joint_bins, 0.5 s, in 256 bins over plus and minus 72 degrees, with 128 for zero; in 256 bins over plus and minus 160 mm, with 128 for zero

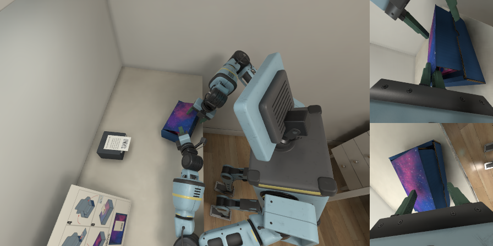R joints 140 39 -92 123 87 -91 1, 472 -144 120, 34 -5 -94, -93 11 -34, 76. L joints 98 35 -72 121 -140 37 -41, 518 -44 112, 48 -82 -30, -34 14 -93, 6. Torso joints 330. Base. Camera 448 401 863, 7 -55 -83, -95 -29 11

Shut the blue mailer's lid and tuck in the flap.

128 128 128 130 128 128 130 176 128 128 128 128 128 128 128 0 128 128 128 128
